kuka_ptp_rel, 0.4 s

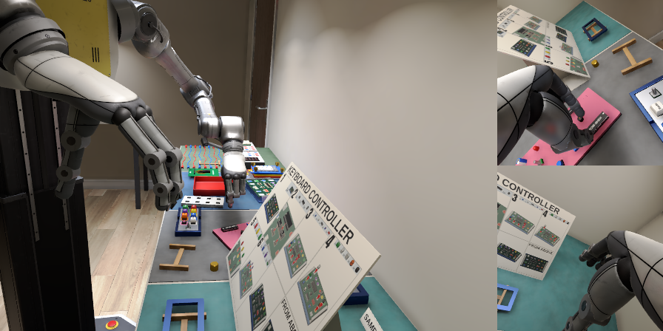R joints 78 77 -87 103 -103 35 -152, 625 -259 343, 4 2 -100, 91 41 5, 104, tips 9 -10 133, 25 112 135, 7 113 135, -11 113 131. L joints -11 57 -32 126 39 -40 -1, 397 291 91, 3 -4 -100, -70 71 -5, 11, tips 15 -31 135, 17 -70 135, 7 -47 80, -11 -43 71. Torso joints 905. Base. Camera 927 -482 480, -50 82 -28, 84 53 6

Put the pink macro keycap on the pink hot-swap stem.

R: PTP_REL {A1 0.02, A2 -0.11, A3 -0.01, A4 -0.17, A5 0.13, A6 0.03, A7 -0.12}
L: PTP_REL {A1 -5.87, A2 -12.62, A3 16.21, A4 -6.77, A5 -13.91, A6 -6.85, A7 18.39}
L: GRIP(11.5)
